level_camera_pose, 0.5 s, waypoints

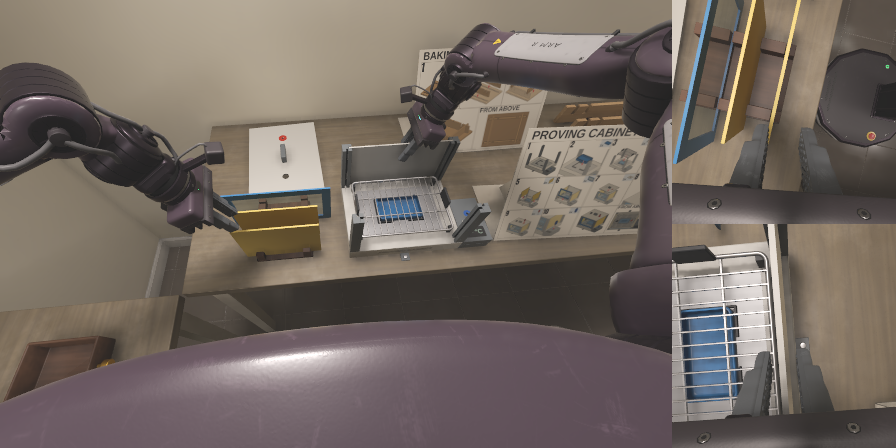R 175 529 515, -37 93 -4, -10 0 100, 20. L -203 453 268, 32 94 9, 24 1 -97, 25. Base. Head -6 60. Camera 688, 0 87 49, 100 0 0
R544632379463593496490500600020 L449613317532594509524501403025 B500500500 E500500

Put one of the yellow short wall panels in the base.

R541616376463593496490500599024 L452614321530595505512502401025 B500501500 E502499
